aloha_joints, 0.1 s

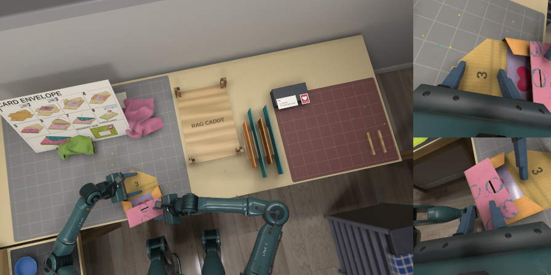R joints 84 34 -93 113 -77 44 -20, 366 50 844, -11 70 -70, 99 5 -11, 30. L joints 51 43 -46 97 -90 76 -42, 498 125 817, 10 -64 -76, -99 -15 0, 66. Torso joints 264. Base. Camera 440 -163 2092, 16 -2 -99, -15 -99 0
[0.886, 0.746, -0.806, 1.690, -1.573, 1.321, -0.732, 0.60, 1.473, 0.598, -1.623, 1.981, -1.342, 0.776, -0.345, 0.27, 0.264, 0.000, 0.000, 0.000]

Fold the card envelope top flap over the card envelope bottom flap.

[0.901, 0.704, -0.830, 1.639, -1.544, 1.369, -0.836, 0.60, 1.472, 0.597, -1.622, 1.978, -1.338, 0.777, -0.348, 0.27, 0.263, 0.000, 0.000, 0.000]
